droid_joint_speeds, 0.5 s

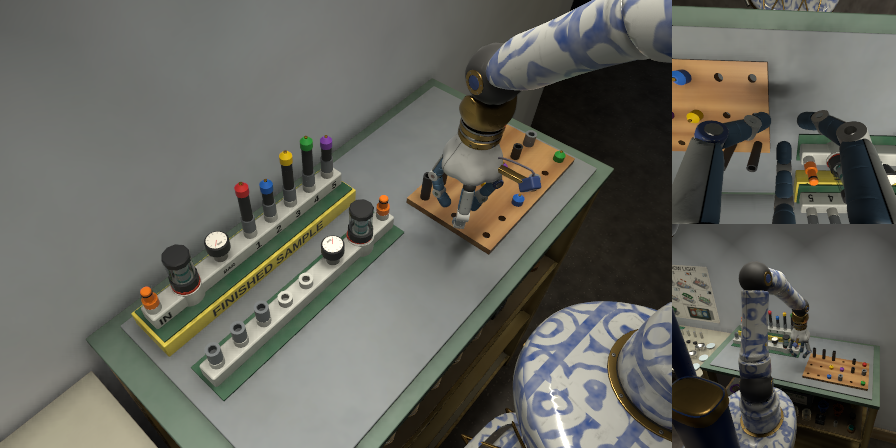R joints -23 15 -27 122 11 44 -79, 430 -6 106, 1 1 -100, 38 92 1, 33, tips 0 -25 146, 21 13 147, -21 12 146. Torso joints 526. Base. Camera 123 523 770, 48 -42 -77, -66 -75 -1

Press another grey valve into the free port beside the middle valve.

[0.47, 0.12, -0.18, -0.07, 0.14, 0.01, -0.69, 0.77, 0.000, 0.000, 0.000, 0.000, 0.000, 0.000, 0.000, 0.000, 0.000, 0.000, 0.000, 0.000, 0.000]
